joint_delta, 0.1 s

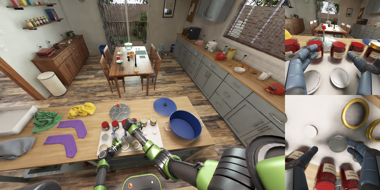R joints -36 15 71 -40 -90 -84, 504 -2 934, 0 0 -100, -52 86 0, 76, tips 0 -47 145, 12 46 147, -12 46 147. L joints 7 -15 78 102 -56 -24, 516 156 979, 98 -12 -13, -12 -99 1, 77, tips 0 48 145, 12 -46 147, -12 -46 147. Torso joints 826. Base. Camera 113 -3 1834, 70 -8 -71, -11 -99 0

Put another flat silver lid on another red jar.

R509489515503504492500t500500500m500500500 L480496508506519498501t500500500i500500500m500500500 B501522500
